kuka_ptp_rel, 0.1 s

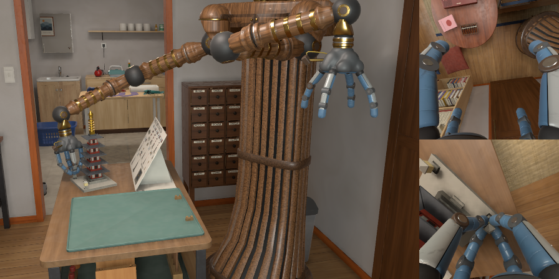R joints 68 68 -102 52 86 -73 92, 613 -686 54, -6 13 -99, -29 -95 -11, 10, tips 0 -15 178, 15 0 179, 0 15 179, -15 -1 179. L joints -15 88 73 118 -97 -105 -13, 471 563 498, 0 0 -100, 0 -100 0, 195, tips 0 110 179, 110 0 179, 0 -110 179, -110 0 179. Torso joints 489. Base. Camera 1692 1053 721, -75 -61 -25, -63 77 1

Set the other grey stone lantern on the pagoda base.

R: PTP_REL {A1 -0.06, A2 -0.09, A3 0.01, A4 -0.12, A5 -0.04, A6 0.06, A7 -0.04}
R: GRIP(0.0)
